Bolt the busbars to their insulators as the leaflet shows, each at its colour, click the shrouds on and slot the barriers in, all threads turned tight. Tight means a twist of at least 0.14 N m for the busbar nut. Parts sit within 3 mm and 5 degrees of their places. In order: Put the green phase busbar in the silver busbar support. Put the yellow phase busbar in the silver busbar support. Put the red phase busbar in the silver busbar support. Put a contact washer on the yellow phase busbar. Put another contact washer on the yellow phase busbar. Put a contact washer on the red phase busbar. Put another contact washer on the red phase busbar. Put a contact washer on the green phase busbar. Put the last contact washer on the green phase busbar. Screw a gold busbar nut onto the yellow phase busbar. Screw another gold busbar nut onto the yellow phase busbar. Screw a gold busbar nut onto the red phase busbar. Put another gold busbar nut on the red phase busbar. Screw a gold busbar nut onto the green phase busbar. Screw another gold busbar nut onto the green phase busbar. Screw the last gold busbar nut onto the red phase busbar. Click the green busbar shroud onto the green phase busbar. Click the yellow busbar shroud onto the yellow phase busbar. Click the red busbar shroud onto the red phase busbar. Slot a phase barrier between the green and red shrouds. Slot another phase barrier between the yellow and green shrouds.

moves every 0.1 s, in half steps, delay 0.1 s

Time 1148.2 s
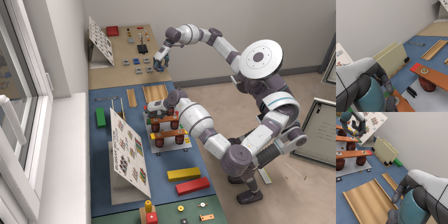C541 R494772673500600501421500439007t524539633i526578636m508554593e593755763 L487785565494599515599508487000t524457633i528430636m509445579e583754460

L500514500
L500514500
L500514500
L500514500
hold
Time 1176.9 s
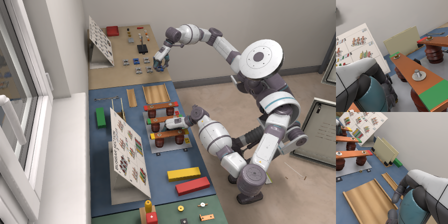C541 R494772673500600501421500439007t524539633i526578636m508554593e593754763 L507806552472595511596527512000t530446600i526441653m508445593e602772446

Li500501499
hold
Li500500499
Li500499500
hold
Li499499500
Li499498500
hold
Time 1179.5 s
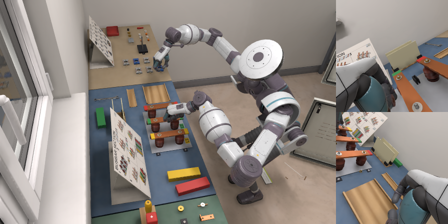C541 R494772673500600501421500439007t524539633i526578636m508554593e593755763 L509786559473596511596526512000t530445600i526440654m508445593e595762450

R505500455 L500464496
R508500428499506502500 L503470472499502497500e523480485
R508500405499508502500 L509486444498506495500e553488467
R511498391499510502500 L514490415496508494500e578498453
R513498387499510502500 L516490398496510494500e594500449
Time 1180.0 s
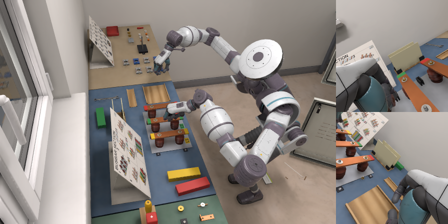C541 R495772659499600500418499443007t524539633i526578636m508554593e586751759 L510780553475596510596524510000t530445600i526441654m508445593e600759447

R512500389499510502500 L517490392496512491500e599498452
R513500392499510502500 L517488392496512491500
R510500393499510502500e433460443 L516490394496510491500
R511500391499508502500e433460438 L516490394496510491500
R511498391498508504500e433460429 L517490392496512491500
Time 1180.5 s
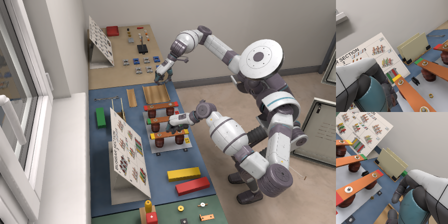C541 R499772629498600500413498451007t524539633i526578636m508554593e568742746 L515778524483598508598517499000t530445600i526441654m508445593e625759436

R511500391498510504500e432462422 L517488392496512491500
R511500391499510502500e432466418 L516490394496510491500
R511500391499510502500e434466410 L516488394496510491500
R511502391499510502500e439466405 L516490394494510490500
R511500391499510502500e444464399 L516490394494512490500
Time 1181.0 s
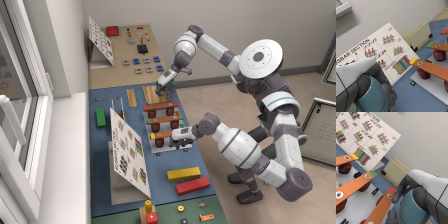C541 R502772599496600499409496460007t524539633i526578636m508554593e550732724 L520775495492600505599509488000t530445600i526441654m508445593e643759431

R511500391499510502500e448466395 L517490396496512491500
R511500391498508504500e456468394 L515490402495510493500
R511502391498508504500e460472390 L513492421496506494500
R512510394499510502500e464480391 L510494446497504496500
R510534406499510502500e467496398 L503496472496502498500
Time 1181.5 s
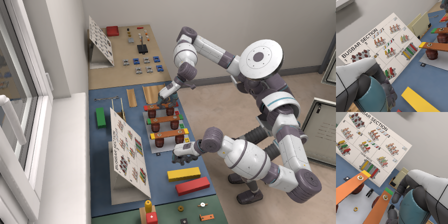C541 R505772569495600499405494468007t524539633i526578636m508554593e536723695 L524772468499600501598501479000t530445600i526441654m508445593e651759430

R508562423498510504500e471510416
R503586454498510504500e476526442 L499500502
R502594483499508502500e480538469
R502578496497506501500e485538486
R500552500
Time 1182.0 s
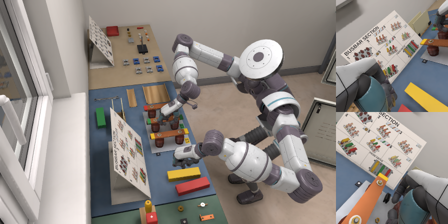C541 R507789552493600499403493477007t524539633i526578636m508554593e529727675 L524772464500600500598500478000t530445600i526441654m508445593e651759430

R502526501499502502500
R502512501
hold
hold
hold
